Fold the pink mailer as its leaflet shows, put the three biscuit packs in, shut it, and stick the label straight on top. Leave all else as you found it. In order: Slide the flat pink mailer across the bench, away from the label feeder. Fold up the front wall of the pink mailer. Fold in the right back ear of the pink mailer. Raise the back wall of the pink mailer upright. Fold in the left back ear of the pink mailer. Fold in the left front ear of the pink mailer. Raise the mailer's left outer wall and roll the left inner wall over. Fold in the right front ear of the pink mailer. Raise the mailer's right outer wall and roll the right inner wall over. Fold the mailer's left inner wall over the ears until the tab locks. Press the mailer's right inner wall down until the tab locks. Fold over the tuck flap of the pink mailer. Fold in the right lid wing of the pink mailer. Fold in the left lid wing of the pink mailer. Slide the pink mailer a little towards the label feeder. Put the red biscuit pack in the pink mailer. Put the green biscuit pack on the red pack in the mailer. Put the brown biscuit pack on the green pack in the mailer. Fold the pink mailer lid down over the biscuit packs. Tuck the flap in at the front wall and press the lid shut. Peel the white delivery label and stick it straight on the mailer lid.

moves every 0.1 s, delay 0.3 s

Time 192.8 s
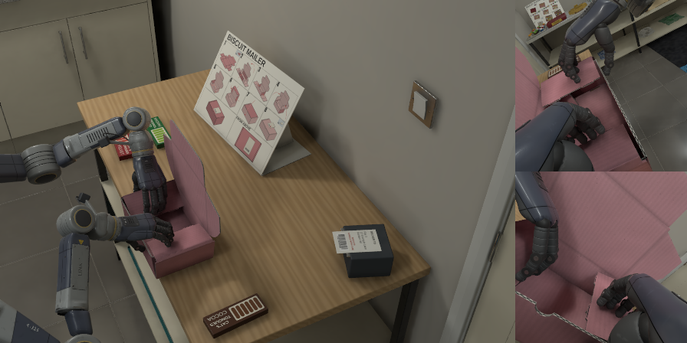C540 R434795528525596515587471540054t516518624i521584625m504589626r487582620l472582609e408791440 L422800568483598489450501586063t515493624i521415625m504415625r488414621l472412609e352779587

L501503496500500501500t500499500i500512500r500512500l500511500
L500504498500500502500t501484500i500503500m500504500r500502500l500501499
L498504501t502467496i500506498m500508499r500498500
L498504501499500501500t503455491i500512497m500510498e497500504
L499504500498500501500r500505499l500499500
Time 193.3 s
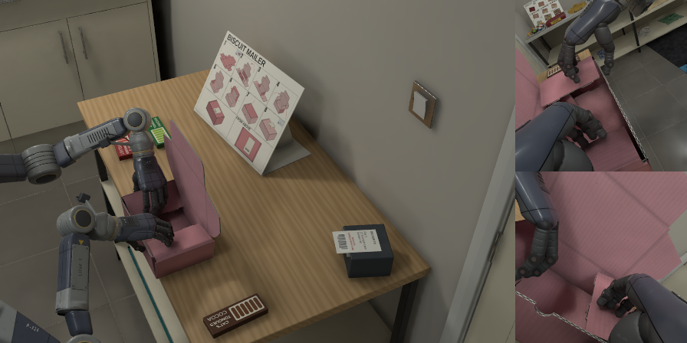C540 R435795528525596516587471540053t516518624i521584625m504589626r487582620l472582609e408791440 L423800567482598490450500586061t515497624i521425626m504415625r488423622l473422610e353779586

L500505497t504458487i499514496m500511498l500506500
L499504498t502476492i499518495m500512499r500505499l500512500
R499510499 L498503498499500500500t500490498i500510498m500509500r500503500l500512500
R499504499 L496502501t499505503i500506500r500501501l500509500
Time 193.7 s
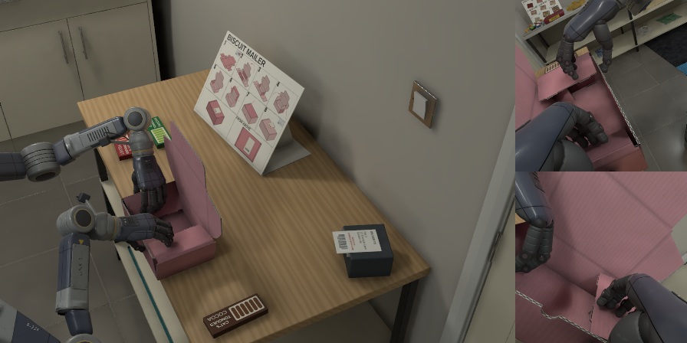C540 R434796529524596515587471540053t516518624i521584625m504589626r487584621l472582609e408791440 L421801569480597489450499586028t515472622i521433624m504425623r488422621l473419609e352779588

R498505499 Lt499506503i500504500m500500501l500507500
R499507499 Lt499508503i500503500m500499501l500505500
R499508499 Lt500512504i501495502m500497502r500503500l500500501
R499509499 Lt500515502i501489501m500492501r500501500l498490500
